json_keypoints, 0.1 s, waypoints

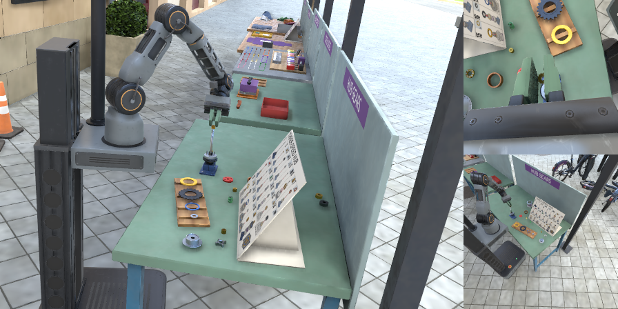R 383 37 1062, -17 -80 -58, -98 20 1, 12. Base. Camera 227 -1645 1617, 13 92 -37, 99 -10 11
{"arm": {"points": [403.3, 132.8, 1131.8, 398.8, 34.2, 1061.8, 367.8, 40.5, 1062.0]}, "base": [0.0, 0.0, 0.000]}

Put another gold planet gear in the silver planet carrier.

{"arm": {"points": [403.6, 137.8, 1111.8, 397.6, 39.5, 1041.9, 369.9, 45.2, 1041.9]}}
